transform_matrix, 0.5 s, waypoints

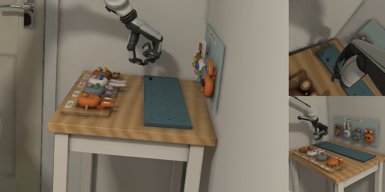R 724 33 65, 2 0 -100, 100 -1 2, 0, tips 24 51 155, 26 80 157, 9 63 97, -14 58 87, -31 57 78. Base. Camera -7 -1598 460, 40 87 -28, 92 -39 8
matrix: 0.007 1.000 0.015 0.724 1.000 -0.007 0.001 0.033 0.002 0.015 -1.000 0.065; gripper: 0.000; thumb: 0.024 0.051 0.155; index: 0.026 0.080 0.157; middle: 0.009 0.063 0.097; ring: -0.014 0.058 0.087; little: -0.031 0.057 0.078
base: 0.000 0.000 0.000

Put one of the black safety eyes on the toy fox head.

matrix: 0.041 0.999 0.003 0.582 0.999 -0.041 -0.003 -0.107 -0.003 0.003 -1.000 0.064; thumb: 0.024 0.054 0.154; index: 0.026 0.078 0.156; little: -0.030 0.057 0.078
